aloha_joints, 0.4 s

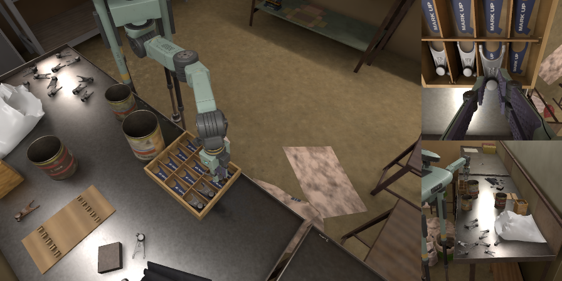R joints -23 103 86 35 91 96 139, 944 74 88, 13 7 -99, -47 88 0, 20. Torso joints 609. Base. Camera 1289 -87 840, -53 20 -82, 37 93 -1
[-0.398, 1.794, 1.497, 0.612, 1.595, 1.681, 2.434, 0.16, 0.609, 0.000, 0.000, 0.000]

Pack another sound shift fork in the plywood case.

[-0.423, 1.755, 1.507, 0.668, 1.602, 1.644, 2.402, 0.10, 0.609, 0.000, 0.000, 0.000]
